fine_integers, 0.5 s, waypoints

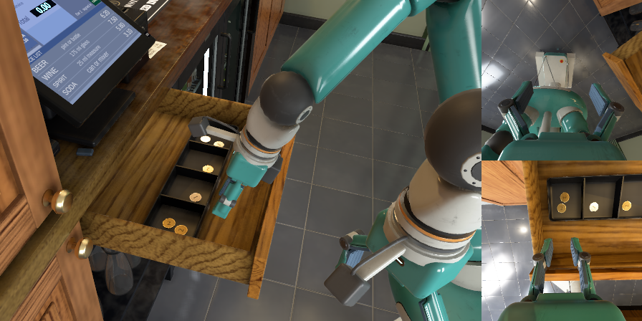R 437 -383 118, 22 -21 -95, -70 -72 0, 33. L 433 -73 244, 0 0 -100, 0 -100 0, 96. Camera 715 33 650, -44 -61 -66, -85 52 9
43667,-38289,11776,27773,-11258,4263,3261,43271,-7306,24426,31410,-13,-32,9600

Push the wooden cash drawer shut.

36474,-29519,11186,28652,-11599,1678,3261,43279,-7303,24423,31403,-14,-8,9600
